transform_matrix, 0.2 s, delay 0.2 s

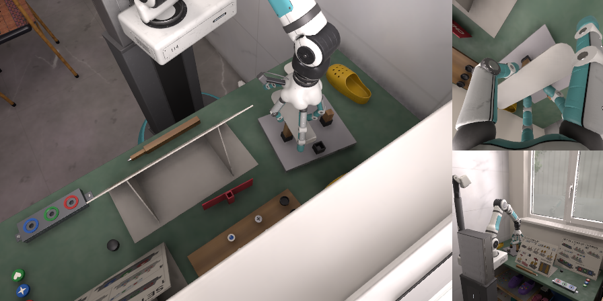R 559 42 154, -4 -2 -100, 38 93 -3, 62, tips 0 -38 147, 104 -34 136, 23 32 146, -24 32 147, -104 -33 137. Camera 800 -388 867, -36 28 -89, 68 73 -5
matrix: -0.926 0.377 -0.035 0.559 0.377 0.926 -0.017 0.042 0.026 -0.029 -0.999 0.154; gripper: 0.062; thumb: 0.000 -0.038 0.147; index: 0.104 -0.034 0.136; middle: 0.023 0.032 0.146; ring: -0.024 0.032 0.147; little: -0.104 -0.033 0.137

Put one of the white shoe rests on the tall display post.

matrix: -0.929 0.370 -0.016 0.560 0.370 0.929 -0.004 0.042 0.014 -0.009 -1.000 0.147; gripper: 0.047; thumb: 0.000 -0.033 0.145; middle: 0.023 0.029 0.146; ring: -0.023 0.030 0.146
